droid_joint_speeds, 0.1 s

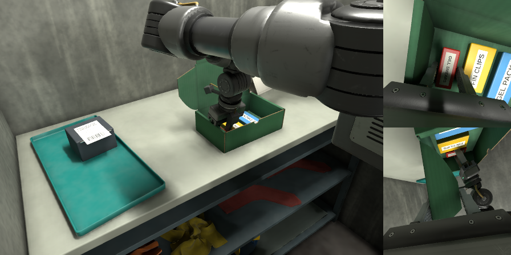R joints 71 31 -75 79 -45 30 51, 602 -47 181, -2 90 -43, -100 -2 1, 55. L joints 88 13 -116 97 -63 -20 -6, 537 108 17, 26 1 -97, 2 -100 0, 42. Torso joints 789. Base. Camera -79 560 523, 74 -40 -54, -50 -86 -4

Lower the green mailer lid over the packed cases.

[0.04, -0.07, -0.03, -0.16, -0.02, 0.07, -0.05, 0.59, 0.00, 0.00, 0.00, 0.00, 0.00, 0.00, 0.00, 0.61, 0.000, 0.000, 0.000, 0.00]
